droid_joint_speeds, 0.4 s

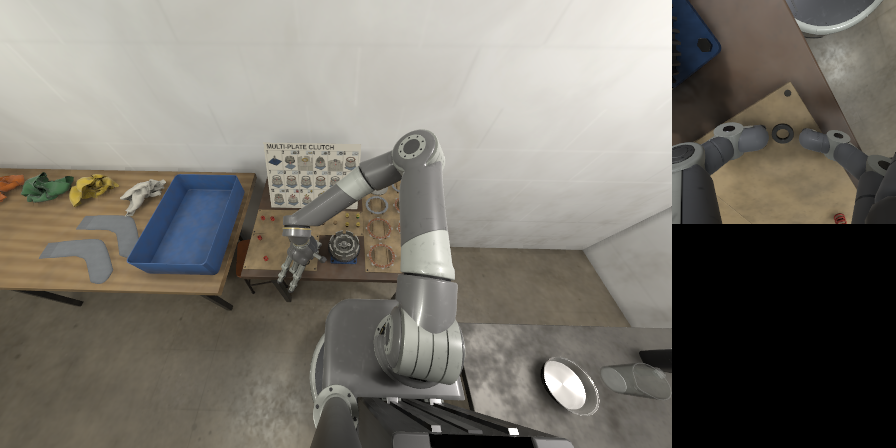R joints 9 70 58 121 -104 62 -55, 383 289 4, 0 0 -100, -82 58 0, 30, tips 0 -28 158, 30 125 157, 0 26 160, -30 125 157. Torso joints 844. Camera 10 159 874, 55 1 -84, 3 -100 0

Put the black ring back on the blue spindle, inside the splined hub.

[0.00, 0.00, -0.01, 0.00, -0.01, 0.00, 0.01, 0.85, 0.000, 0.013, 0.000, 0.000, 0.000, 0.000, 0.000, -0.011, 0.000, 0.000, 0.000, 0.000, 0.000]
